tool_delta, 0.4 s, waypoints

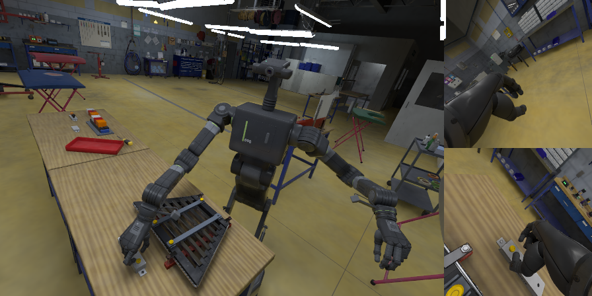R -190 689 484, 0 100 0, -40 0 -92, 14, tips 17 26 107, 17 67 108, 6 43 74, -10 40 66, -21 39 59. L 616 545 453, -8 93 -36, 19 37 91, 23, tips 16 -28 125, 24 -65 126, 6 -65 125, -10 -40 66, -22 -39 60. Base. Camera 1587, 7 43 90, 99 -15 0

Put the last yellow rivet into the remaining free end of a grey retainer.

R501501529499500500501t500500500m500500499r500500500l500500500 L500500500500500500499t500501500i500500500m500500500l500500500 B500500500
